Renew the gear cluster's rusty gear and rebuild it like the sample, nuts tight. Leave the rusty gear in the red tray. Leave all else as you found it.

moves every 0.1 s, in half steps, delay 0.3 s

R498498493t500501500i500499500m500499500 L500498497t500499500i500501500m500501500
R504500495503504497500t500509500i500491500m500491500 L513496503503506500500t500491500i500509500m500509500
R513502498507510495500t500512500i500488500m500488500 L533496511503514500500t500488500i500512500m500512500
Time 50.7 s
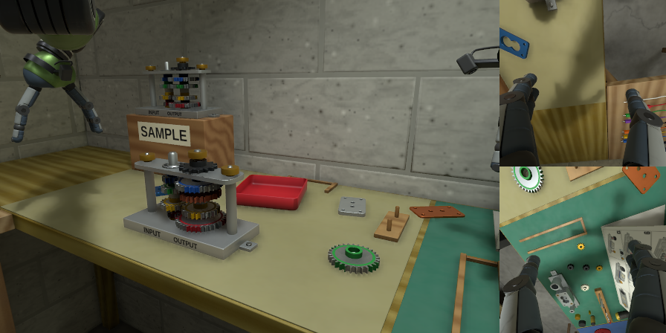C515 R590527366500600500572500569126t500425646i512574647m488574647e570445302 L403527429500600500428500431126t500575645i512426647m488426647e443475359

R524508503512518489500t500511500i500489500m500489500 L562494523506526500500t500489500i500511500m500511500
R539512507518526486500t500510499i500490499m500490499 L587494534507534501500t500489500i500511500m500511500
R546514503517532483500t500511500i500489500m500489500 L607494536510542501500t500489500i500511500m500511500
R549514493515538483500t500511500i500489500m500489500 L621492532508544499500t500489500i500511500m500511500
R547512480509542487500t500512500i500488500m500488500 L629494520504544498500t500489500i500511500m500511500
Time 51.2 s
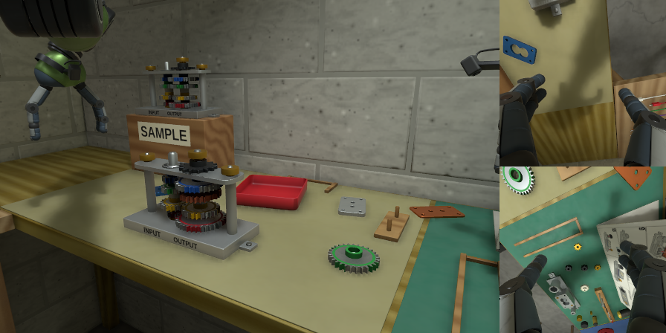C515 R593528367505600505578493562104t500439646i512560647m488560647e570451298 L411527433500600502420501440105t500562646i512440647m488440647e447477358

R545510467506544490500t500511500i500489500m500489500 L635494513501542496500t500489500i500511500m500511500
R541508456505546491500t500511500i500489500m500489500 L638494501500540497500t500489500i500511500m500511500
R538508451504546493500t500505500i500496500m500496500 L638494494498540496500t500496500i500503500m500503500
R535504445502546494500t500518497i500486498m500486498 L638492486498542496500t500483498i500513499m500513499
R530502441501546496500t500503500i500498500m500498500 L638492480498542496500t500497500i500502500m500502500
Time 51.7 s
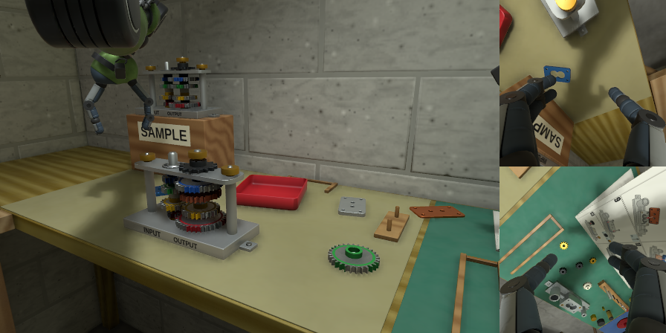C515 R603531365516598509590482539073t500454646i512545647m488545647e570459291 L435526438502600505406504465075t500546646i512455647m488455647e456480355

R524500436501546496500t500516497i500487498m500487498 L637492474497542497500t500483497i500514498m500514498
R520498432501546496500t500495501i500503501m500503501 L635492467497542497500t500504500i500499500m500499500
R514494430501546498500 L634492460497544497500i500498500m500498500
R510492429503546500500t500491501i500506501m500506501 L632492453497544497500
R504490426502546501500 L628492448498544499500
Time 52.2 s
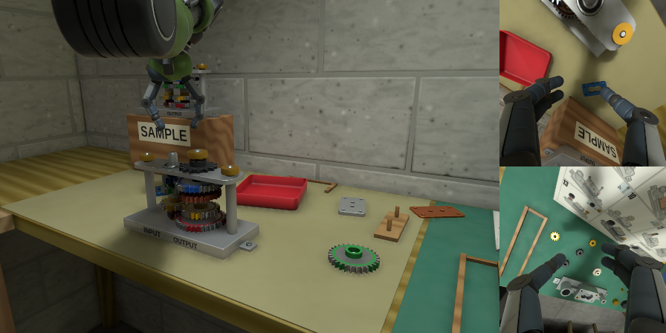C515 R610532353522597503597478506047t500469644i512533646m488533646e570471279 L465525435505600502400505495048t500532645i512467646m488467646e467483350

R499488422502546501500 L628490442498544499500
R495484421502546504500 L625490437498546499500
R491482420502546504500 L620490430498548499500
R486480419503546505500 L617488425498548499500
R482478420503546505500 L614488419498548499500
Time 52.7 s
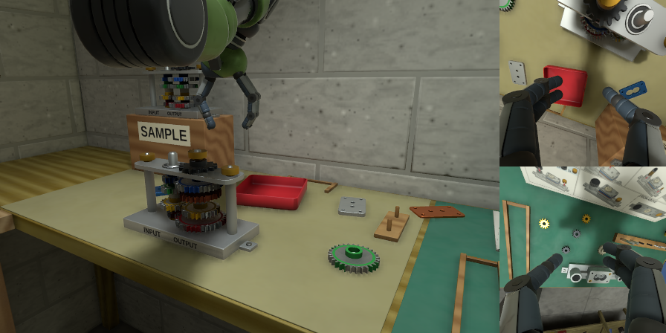C515 R611530338522597497594478473060t500461645i512538647m488538647e566481266 L493523425506600499404506527059t500539645i512462646m488462646e475486343

R478474422506546505500 L609486415500548497500
R473472425506546505500 L604488413500548497500
R467468426508546507500 L596488409501550498500
R464466426506544508500 L590488404500550500500
R460462427508544509500 L584486401500550500500
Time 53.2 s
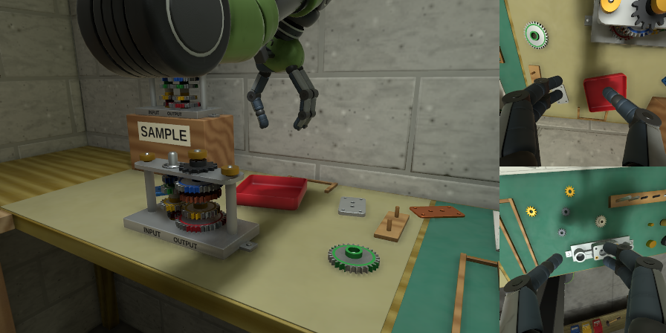C515 R608526321517598493580483442060t500461645i512538647m488538647e559488252 L517521409505600496420506559059t500539645i512462646m488462646e480488333

R456458429509544511500 L579486399500548500500
R449456431511544512500 L573486396501548498500
R446454434509542514500 L567484394501548498500
R450456442508536512500 L558484391501550498500
R459464453506528511500 L554484390502550501500
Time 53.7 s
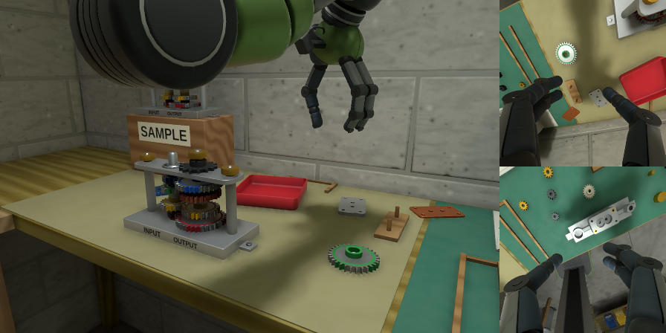C515 R599518306508600496557492419060t500461645i512538647m488538647e550493238 L536519388503600496446505584059t500539645i512462646m488462646e482490324

R470476468505520507500 L545484388502550501500
L541484390502548501500
R492494493 L534482389503548500500
L528482389503548500500
R498498499 L523482389503548500500
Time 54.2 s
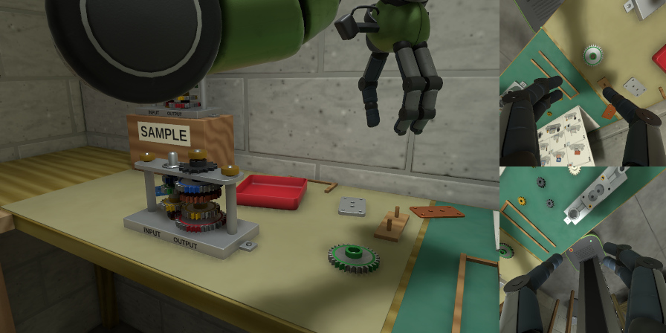C515 R590511296500600500538500407060t500461645i512538647m488538647e541494228 L548515365501600497479503598059t500539645i512462646m488462646e480492315

L513482391503548500500
L508484403503542500500
L505486422501536498500
L502490449500524500500
L500494473
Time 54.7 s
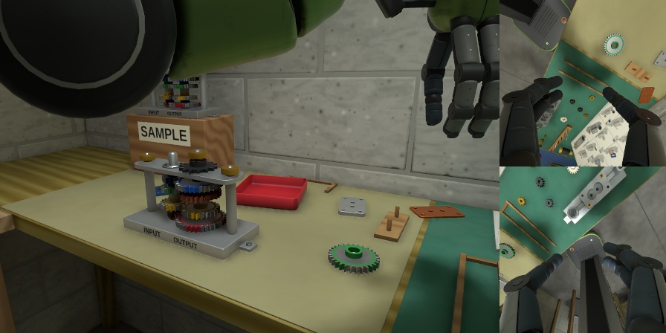C515 R590510296500600500537500407060t500461645i512538647m488538647e540494228 L554512342500600500515500599059t500539645i512462646m488462646e476493309

hold
hold
hold
hold
hold
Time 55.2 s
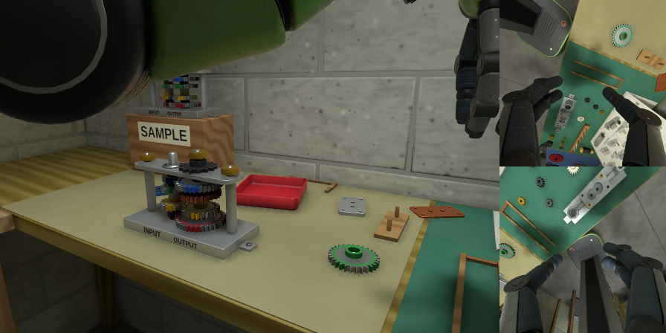C515 R590510296500600500537500407060t500461645i512538647m488538647e540494228 L555510333500600500528500596059t500539645i512462646m488462646e474494307

hold
R497498497
hold
L496498499
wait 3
L498500499
B500502501
B500509503
B500518505
R492498503 B499528508
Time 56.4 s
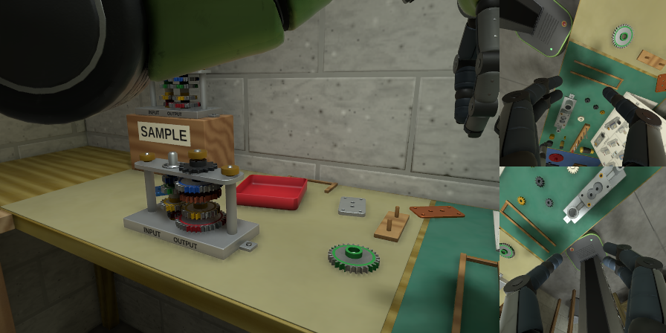C515 R590510296500600500537500407060t500461645i512538647m488538647e540494228 L554510333500600500528500596059t500539645i512462646m488462646e473494307

B499536511
B499544514
B499550516
B498556517
B498560519
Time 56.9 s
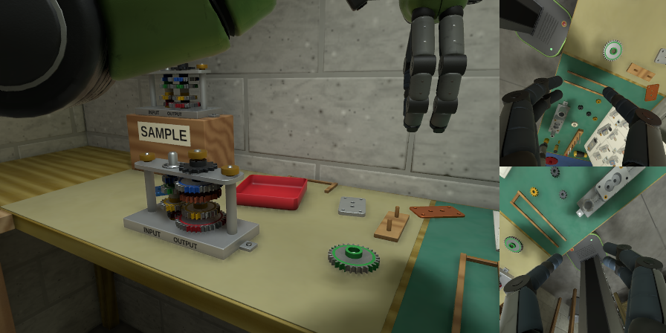C515 R577510311500600500540500408060t500461645i512538647m488538647e529494241 L540510347499600500524500597059t500539645i512462646m488462646e459494318

B498563520
B498566521
B498568521
B498567521
B498565520
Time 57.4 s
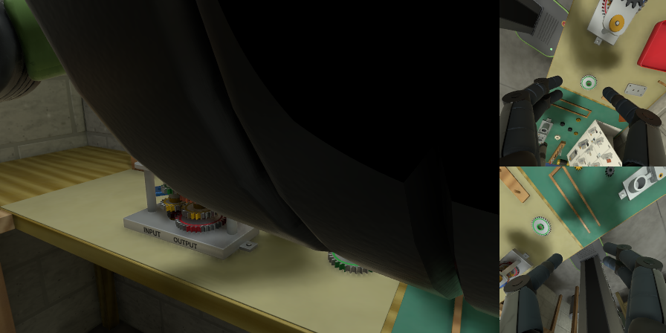C515 R551510337500600500546500411060t500461645i512538647m488538647e511494261 L512510371499600500518500598059t500539645i512462646m488462646e437494334

B499563520
B499560519
B499554517
B498548515
B499541513
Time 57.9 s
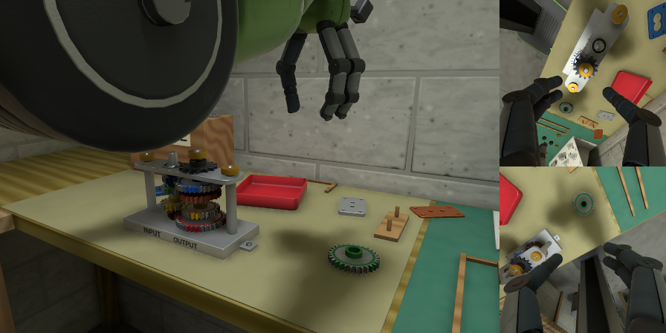C515 R515510369500600500554500416060t500461645i512538647m488538647e479494293 L473510400500600500510500600059t500539645i512462646m488462646e399494358

B499534510
B500525508
B500516505
B500507503
hold
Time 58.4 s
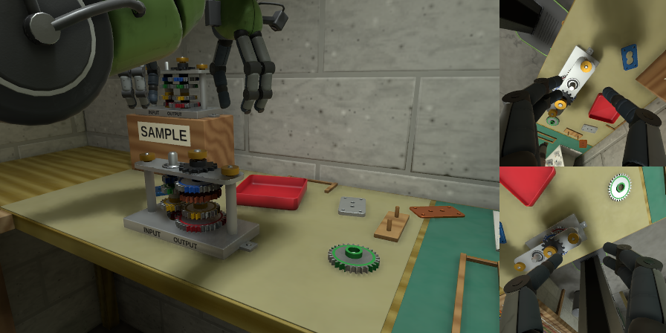C515 R495510385500600500557500418060t500461645i512538647m488538647e464494306 L452510413500600500505500600059t500539645i512462646m488462646e381494368

hold
hold
hold
hold
hold
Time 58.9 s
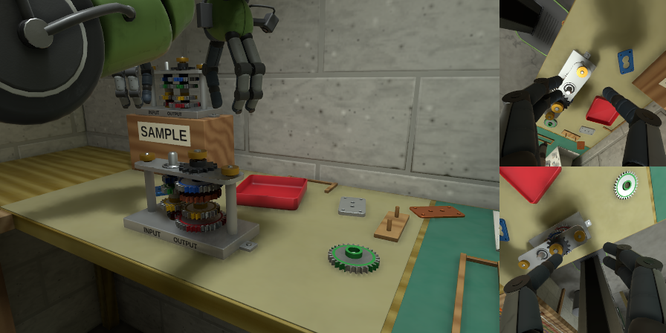C515 R493510386500600500558500418060t500461645i512538647m488538647e460494308 L450510415499600500505500600059t500539645i512462646m488462646e377494370

hold
hold
hold
hold
R498500499500508500500t500502500i500498500m500498500 L498500499500508500500t500498500i500502500m500502500
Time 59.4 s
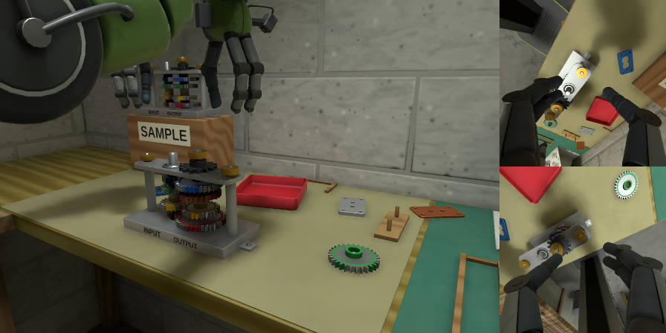C515 R493510387500600500558500418060t500461645i512538647m488538647e460494309 L449510415500600500505500600059t500539645i512462646m488462646e377494370

R496502502500518500500t500505500i500495500m500495500 L498500499500516500500t500495500i500505500m500505500
R496504505500530500500 L498502499500528500500
R496506505500538500500t500505500i500495500m500495500 L501502498501536498500t500495500i500505500m500505500
R496510505500542500500t500501500i500499500m500499500 L501504498501540498500t500499500i500501500m500501500
R497514503501544498500t500509499i500493499m500493499 L503506497500544500500t500491499i500507499m500507499
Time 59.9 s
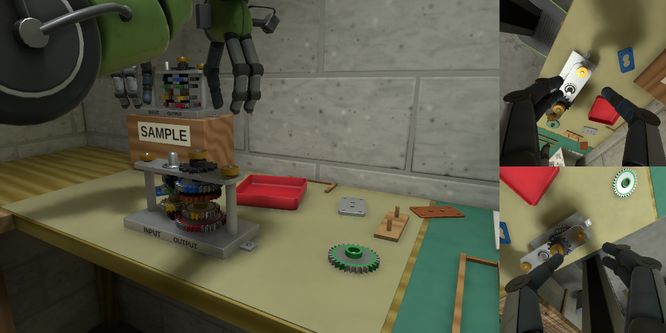C515 R493511387500600500553500415055t500463645i512535647m488535647e460494308 L450511415499600500510500599054t500536645i512465646m488465646e377494370

R497522503501546498500t500503500i500497500m500497500 L503508497500544500500t500498500i500503500m500503500
R498532506501546498500t500509499i500493499m500493499 L503510497498546499500t500492499i500507499m500507499
R496550505500542500500t500498500i500501500m500501500 L501514498500546497500t500502501i500499501m500499501
R497564503500536500500i500501500m500501500 L501518498501546498500
R497562500500526500500t500496501 L501522498501546498500
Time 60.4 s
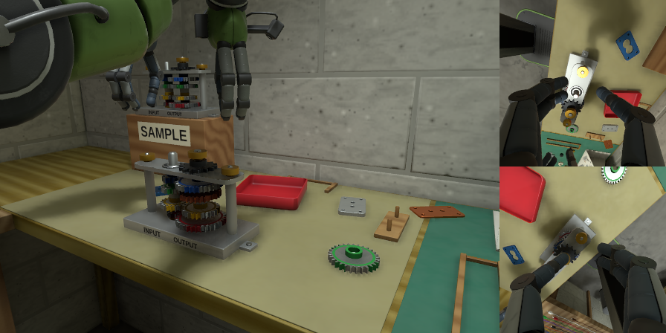C515 R493515388500600500520500402041t500471645i512529646m488529646e457494303 L451512415499600500543500590041t500529645i512471646m488471646e372494368

R498554499 L503528500500544500500i500499500m500499500
R498538499 L501544498500540500500
R498528499 L501556498498536499500
L501556498498524499500
L498548499
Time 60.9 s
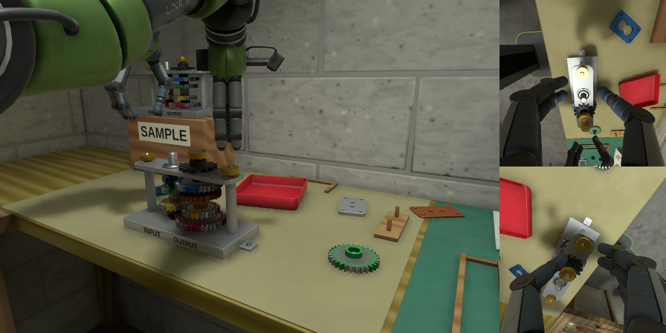C515 R492526389500600500503500400044t500469646i512530646m488530646e454494298 L451517415500600500568500574044t500531646i512470647m488470647e368494367

L498536499
L497526497501502498500
hold
hold
hold
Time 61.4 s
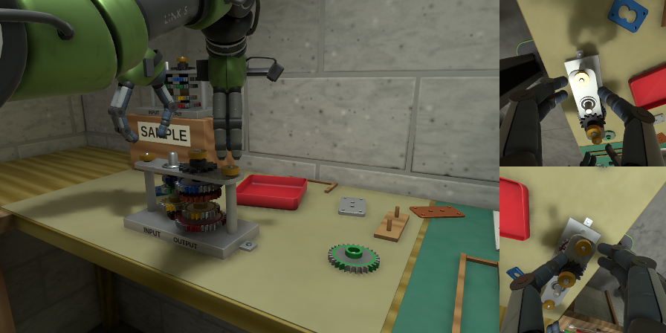C515 R492528389500600500503500400044t500469646i512530646m488530646e454494297 L452527415500600499577500564044t500531646i512470647m488470647e365495365

L498500499
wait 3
R498518499t500501500 L500518500t500499500i500501500m500501500
R498536499t500506499i500496500m500496500 L500536500t500497500i500503500m500503500
R498548499t500504500i500497500m500497500 L498546499t500493498i500505499m500505499
R498544499t500510498i500493499m500493499 L498542499t500497500i500503500m500503500
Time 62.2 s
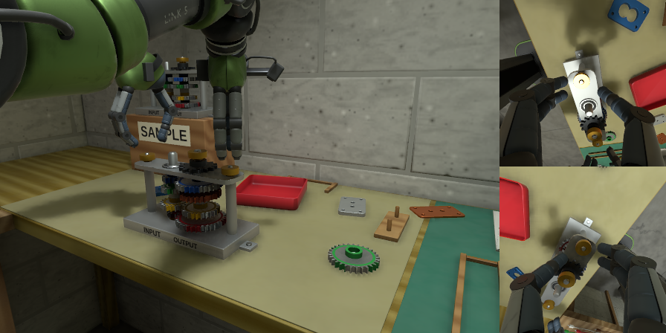C515 R492528389500600500503500400044t500469646i512530646m488530646e454494297 L451528415500600500577500563044t500531646i512470647m488470647e364495365

R498530499t500501500i500499500m500499500 L498528499t500492498i500506499m500506499
Rt500499500 Lt500501500i500500501m500500501
Rt500496501 Lt500502500i500499500m500499500
Rt500503501i500497501m500497501 Lt500498501i500503500m500503500
Rt500510500i500489500m500489500 Lt500491501i500505500m500505500
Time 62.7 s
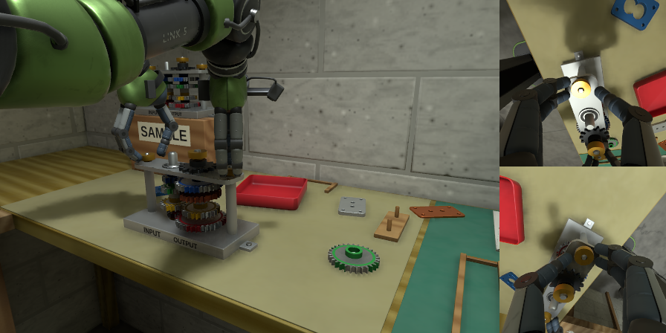C515 R492536389500600500503500400031t500476645i512525646m488525646e453494296 L452536415500600500577500563034t500526645i512474646m488474646e362494364

Rt500513496i500490497m500490497 Lt500498500i500501500m500501500
Rt500527488i500479492m500478492 Lt500490497i500509498m500509498
Rt500534480i500473487m500472487 Lt500479489i500520493m500519493
Ri500475489 Lt500468482i500529488m500529488
Rt500531482i500475489 L498500499500498500500
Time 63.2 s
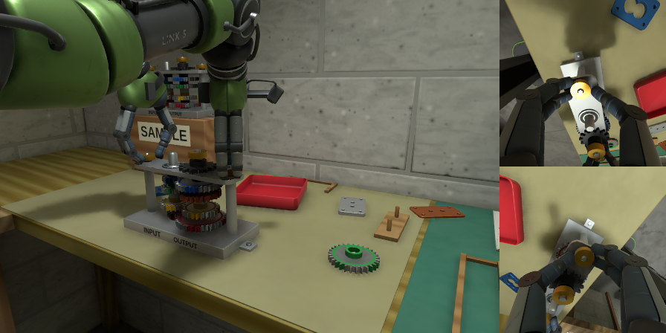C515 R492537389500600500503500400023t500480645i512519646m488520647e453494296 L452537415500600500577500563025t500520645i512478646m488478646e362494364

R500498497501496498500 L498498499500494500500t500470483i500528488
R498498499501492498500 L498498499500490500500i500527488
R498498499501486498500 L498498499501486498500
R498498499501480498500 L498498499501482498500
R498498499500478500500 L498498499501478498500
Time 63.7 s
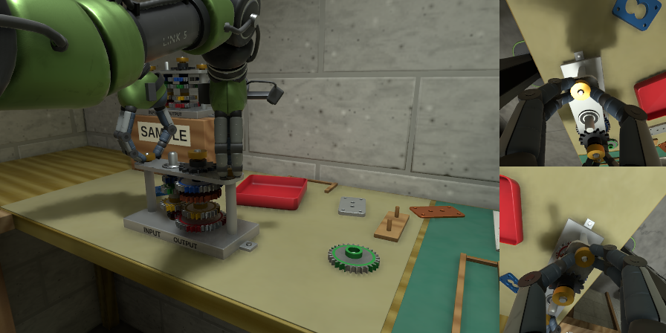C515 R492537389500600499503500400019t500482643i512518645m488519645e453494296 L452537415500600500576500564019t500517643i512481645m488482645e363494364

R498498499502476501500 L498498499500476500500
R500498497502476501500 L498498499500476500500
R498498496503474500500 L498498499500476500500
R498498496501474498500 L498498499501474498500
R498498499500474500500 L498498499503474500500
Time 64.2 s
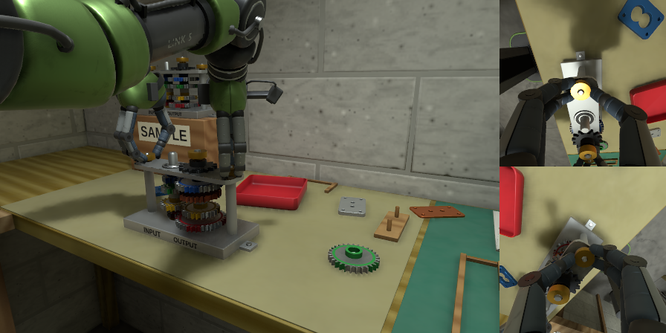C515 R492537389500600499517499401019t500482643i512518645m488519645e454494297 L451537415500600500567500574019t500517643i512481645m488482645e363494364

R498498499500476500500 L498498499503474500500
R500498497500476500500 L498498499500476500500
R500498497500476500500 L498498499500476500500
R500498497500474500500 L498498499500476500500
R500498497502472501500 L498498499500472500500
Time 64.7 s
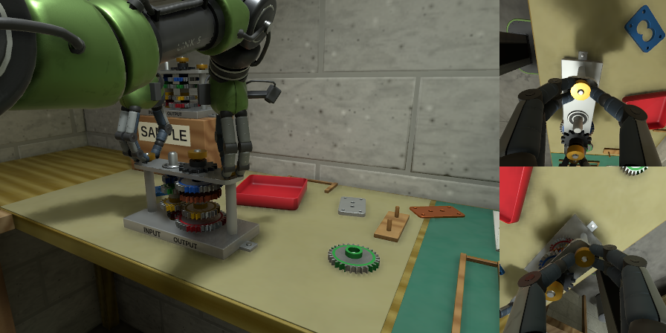C515 R492537389500600500536500407019t500482643i512518645m488519645e455494300 L451537415500600500551500586019t500517643i512481645m488482645e365495365

R498498496502470501500 L498498499501470498500
R498498496502468501500 L498498499501466498500
R498498496501466498500 L498498499503464500500
R500498497500462500500 L498498499502462501500
R500498497500460500500 L498498499502462501500
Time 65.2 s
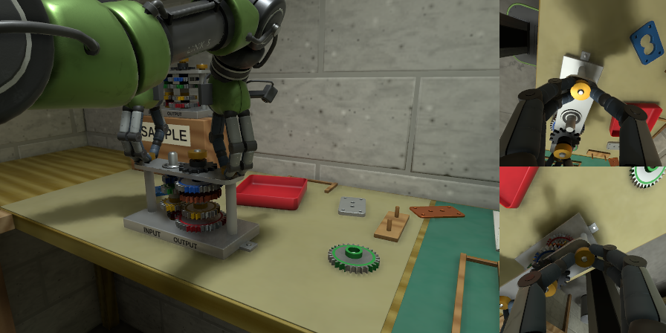C515 R492537389500600500552500414019t500482643i512518645m488519645e456494302 L451537415500600499535501594019t500517643i512481645m488482645e366495366

R500498497500460500500 L498498499500460500500
R500498497500460500500 L498498499500460500500
R500498497500464500500 L498498499500466500500
R500498497502472501500 L500498497502474501500
L500498497503484500500
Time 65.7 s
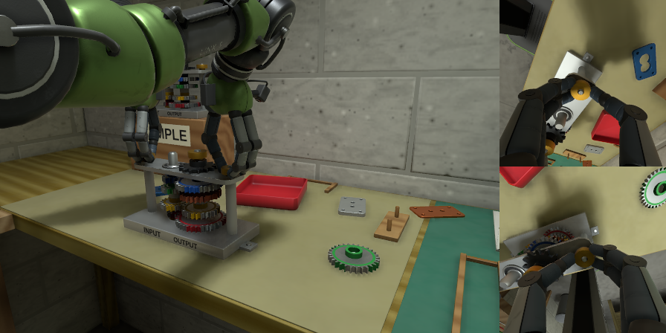C515 R492537389500600500573500431019t500482643i512518645m488519645e458495305 L451537415500600500509500600019t500517643i512481645m488482645e370494367

R500498497500492500500
hold
hold
L500498497500500500500
hold
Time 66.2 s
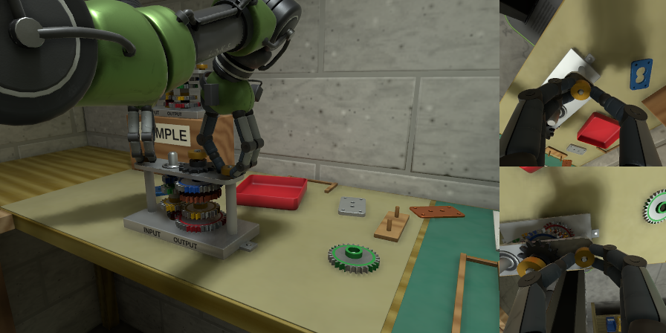C515 R492537389500600500584500446019t500482643i512518645m488519645e460494308 L451537415500600500491500600019t500517643i512481645m488482645e372494368

hold
R505496494500500497500t500516493i500487495m500486495 L501496490497500500500t500484493i500514495m500514495
R512492489498500496500t500499500i500499500m500499500 L500494484494500500500t500501500i500501500m500501500
R518490486495500493500t500499500i500502500m500502500 L501492477493500499500t500501500i500498500m500498500
R520490480495500493500t500499500i500504500m500504500 L500492470493500499500t500501500i500496500m500496500
R523494462t500501499i500505500m500505500 L486494456t500500499i500495500m500495500
R526496440t500500499i500508501m500508501 L472496441t500501499i500492501m500492501
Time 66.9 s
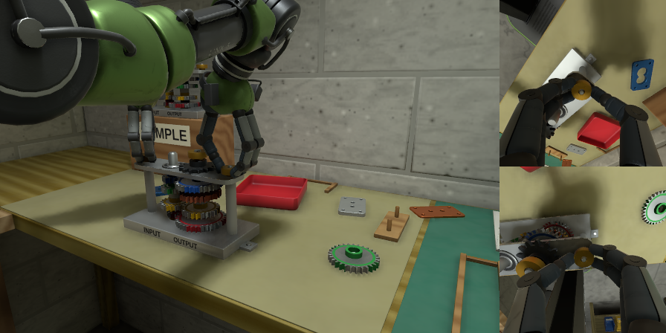C515 R492537389501600499584499446021t500480644i512517645m488518645e460495308 L451537415500600499491501600021t500520644i512482646m488482645e373494368

R528498429t500503499i500508501m500507501 L464498431497500500500t500498499i500493501m500493501
R530498433 L473500434m500494501
R531500474t500512499i500504501 L505498461t500491499i500497500
R524502521t500507499m500502500 L535500499t500496500i500498500m500498500
R515502561t500501500 L556502530499500502500t500500501
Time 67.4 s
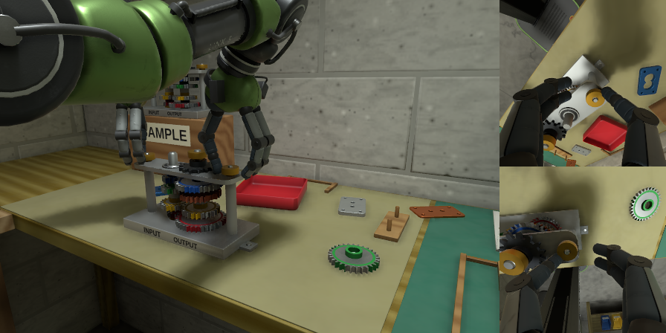C515 R496536382504600497585495447047t500461646i512525646m488525646e458494305 L447536408501600496490504599045t500536646i512475646m488475646e368494366

R506500578t500498500i500501500 L561502543t500502501m500499500
R499498574t500493502 L553502546t500509502
R490502560t500486503 L534504543t500513503
R480502523t500483504 L499502526t500513502
R476500479t500487502 L467498501t500504500
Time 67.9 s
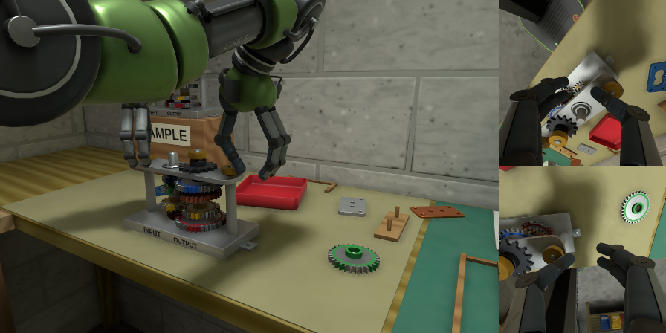C515 R501535383504600497584495447030t500481642i512528647m488529646e461494309 L454535404500600495490505599031t500519643i512471646m488472646e373494368

R479496445t500498500 L445496475t500499500
R486496429t500503500 L439496460
R491500425t500508499 L441500456t500493499
R500500433498500499500t500517499 L452502455t500485498
R512500468t500521498 L490500469t500481498
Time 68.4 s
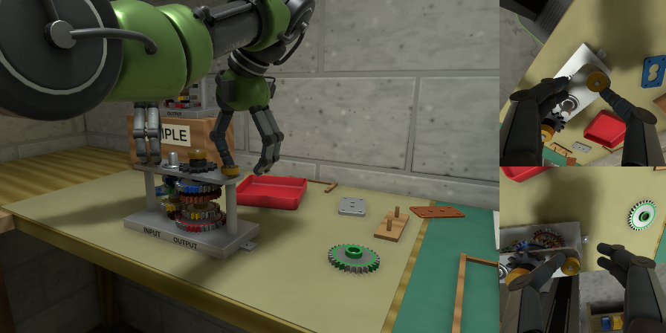C515 R499536388504600498584495446050t500462646i512529647m488529646e461494310 L454536410501600495490505599048t500537646i512471646m488471646e374494368

R522500511t500518497 L528498495t500487498
R521502548t500505499 L554500521t500498500
R514502569t500497500 L559502536t500503500
R505500573t500491502 L556502542t500510502
R497502564t500484504 L542504543t500515504
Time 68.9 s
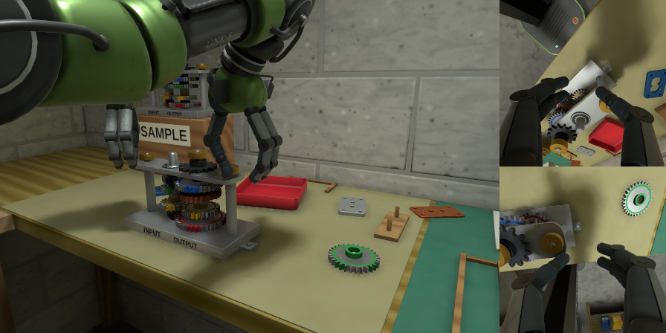C515 R499536379505600497584495446036t500476644i512529647m488529646e459494306 L448535403500600495490505599035t500524644i512471646m488471646e370494367

R483504528t500481505 L506504527t500517504
R476502484t500482504 L470500503t500509501
R478496446t500495501 L446496476t500501500
R484496427t500501500 L438496461t500498499
R491500425 L441498456t500493499
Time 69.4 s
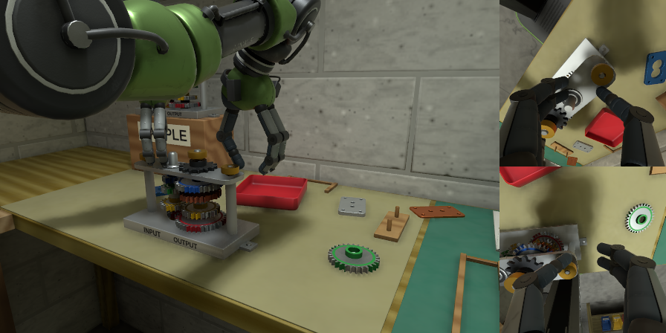C515 R501536391504600497584495446041t500471645i512529647m488529646e464494313 L458536410500600495490505599043t500531646i512471646m488471646e378494369

R500500433t500515498 L453500456t500485499
R514500469t500520498 L491500471t500482498
R521500513t500518497 L528500495t500488498
R520502550t500505499 L552502519t500498500
R513500567t500498500 L559502536t500503501
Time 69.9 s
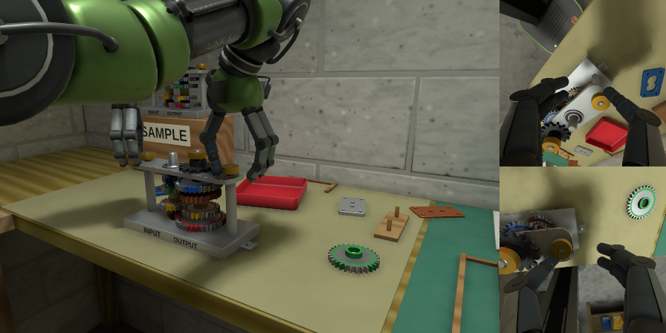C515 R496536380505600497584495446053t500459647i512529647m488529646e457495304 L446536405501600495490505599048t500537646i512471646m488471646e367495366

R506500575t500491502 L558500543t500510503
R497504567t500484504 L543504545t500516504
R486504531t500480505 L507504528t500517503
R478502486t500480504 L472500505
R478496446t500495501 L446496476t500501500
